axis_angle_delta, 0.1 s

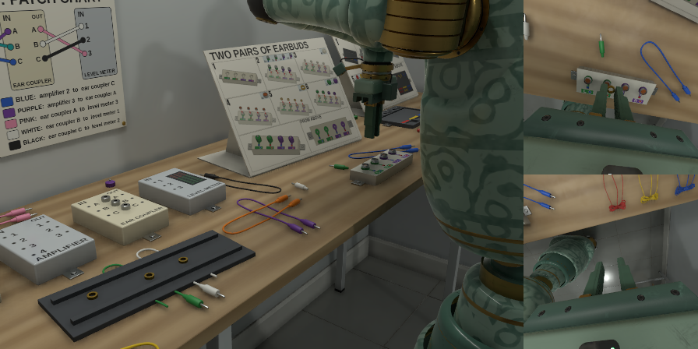R 308 -414 193, 1 1 -100, 26 -97 -1, 25. L 381 -23 93, -1 2 -100, 24 -97 -2, 14. Base. Camera -367 832 405, 76 -55 -35, -59 -81 0

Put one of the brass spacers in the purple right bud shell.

right position: 0.0 0.0 0.0; rotation: 0.96 -0.27 0.04 0.1
left position: 0.5 -5.2 -0.5; rotation: -0.61 -0.46 0.65 0.8; gripper: 1.2
base: 0.0 0.0 0.0
